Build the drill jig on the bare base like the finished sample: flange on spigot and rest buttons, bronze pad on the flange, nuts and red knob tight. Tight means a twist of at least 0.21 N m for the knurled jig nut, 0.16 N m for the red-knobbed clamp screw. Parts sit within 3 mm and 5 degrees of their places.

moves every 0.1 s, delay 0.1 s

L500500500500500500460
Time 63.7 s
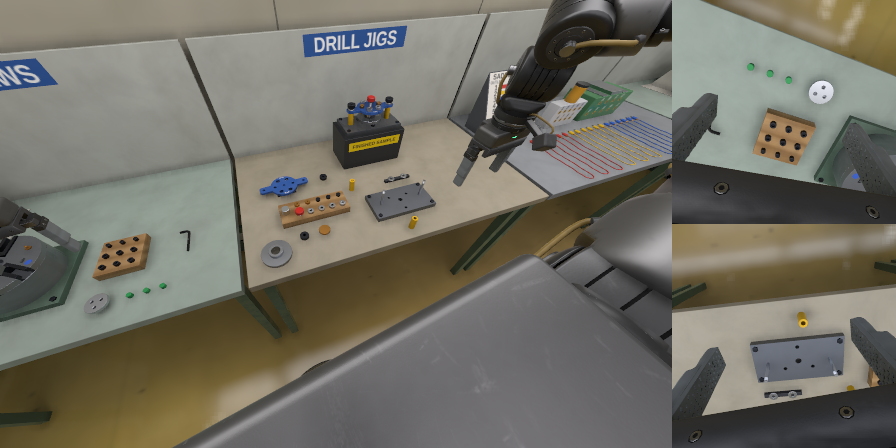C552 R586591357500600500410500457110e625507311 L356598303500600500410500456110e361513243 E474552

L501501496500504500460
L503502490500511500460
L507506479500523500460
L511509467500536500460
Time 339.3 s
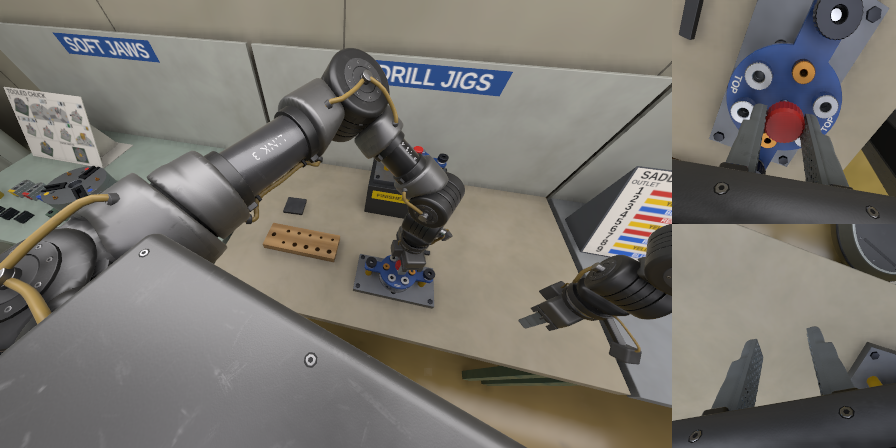C554 R615640281500600500405500468040e649545238 L548653321499600500490500401030e505543339 E528554

L502500500500561499500e497504503
L501500499500561499500
L501500499500561499500e498502502
L501500499500561499500e498502502
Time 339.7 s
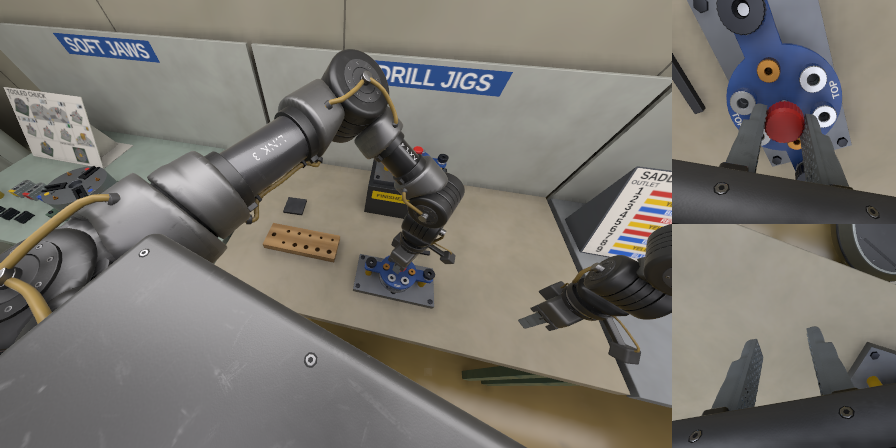C554 R615640281500600500405500468040e649545238 L548653321500600500422500438030e505543339 E528554

L501500499499560500500e498504502
L501500499500560500500
L501500499500549499510
L500500499500528500500
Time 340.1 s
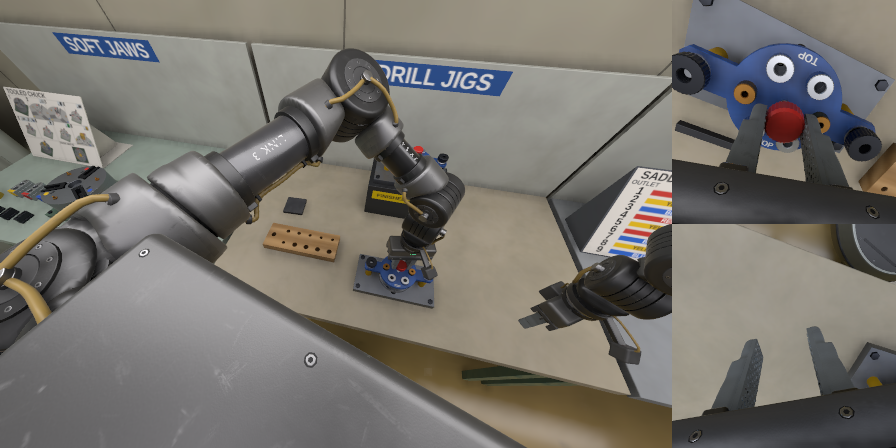C554 R615640281500600500405500468040e649545238 L548653321500600501401500512030e505543339 E528554

hold
L500499500
L500499500500487500500
L500500500500466500500
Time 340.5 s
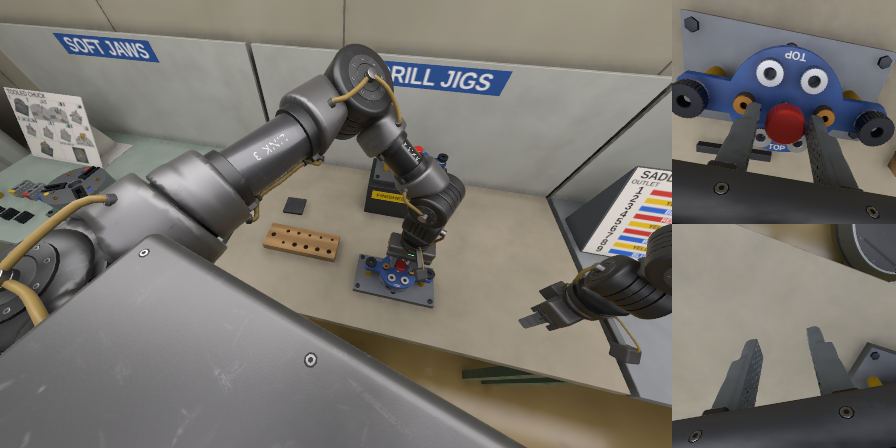C554 R615640281500600500405500468040e649545238 L548653321500600500404499526040e506542338 E528554

L499500500499448500500
L499500501500441500500
L500500500500440500500
L500500500500439500500
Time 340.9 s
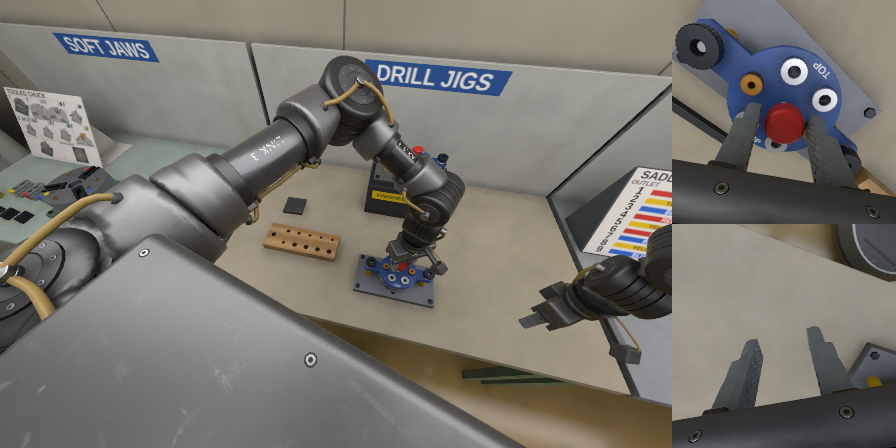C554 R615640281500600500405500468040e649545238 L548653321500600500407500462040e503546341 E528554

L500500500500439500500
L500500500500440500500
L500500500500439500500
L500501500500440500500
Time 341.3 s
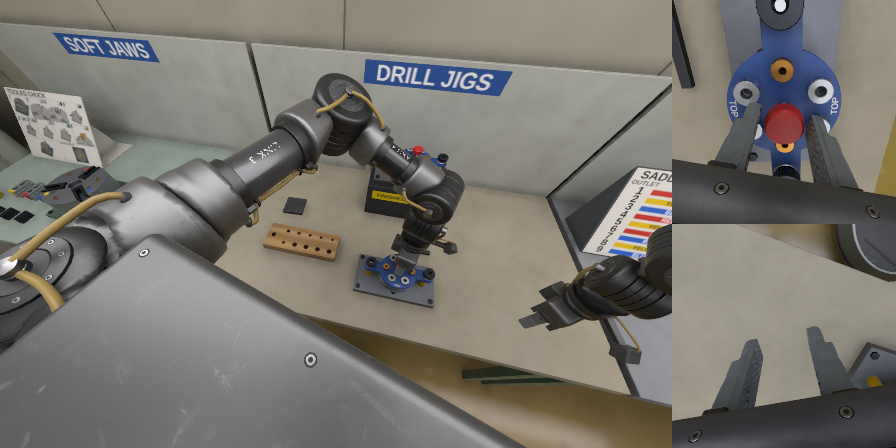C554 R615640281500600500405500468040e649545238 L548653321500600500462500408040e500552343 E528554

L499500500500439500500e495512503
L499500500500440500500
L500500500500439500500
L500500500500440500500e500504500
